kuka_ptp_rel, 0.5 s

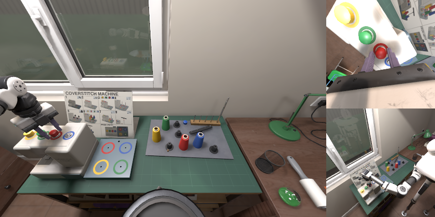R joints -98 99 82 82 81 99 131, 563 476 244, 0 -1 -100, 89 -45 0, 36. Torso joints 622. Base. Head 0 42. Camera 253 0 660, 74 0 -67, 0 -100 0

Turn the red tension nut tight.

PTP_REL {A1 -0.38, A2 3.34, A3 3.60, A4 -0.05, A5 -3.84, A6 -3.29, A7 -59.21}
SET_torso({t1 -1.6})
